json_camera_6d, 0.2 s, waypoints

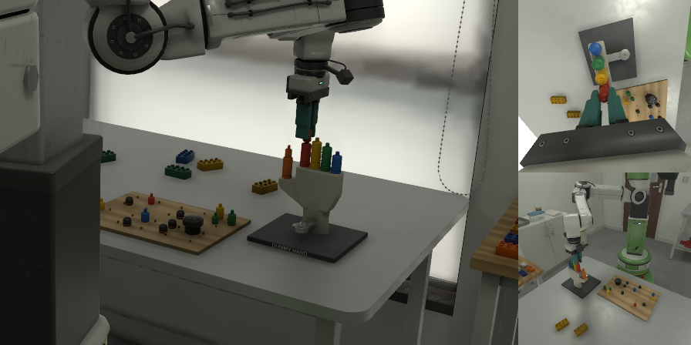R 97 -86 1751, -6 95 29, -51 22 -83, 17. Base. Camera 651, 6 -95 -29
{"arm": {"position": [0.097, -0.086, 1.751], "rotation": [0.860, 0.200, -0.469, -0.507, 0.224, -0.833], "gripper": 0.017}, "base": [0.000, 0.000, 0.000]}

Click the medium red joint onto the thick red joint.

{"arm": {"position": [0.097, -0.072, 1.755], "rotation": [0.802, 0.222, -0.554, -0.594, 0.202, -0.779], "gripper": 0.000}, "base": [0.000, 0.000, 0.000]}
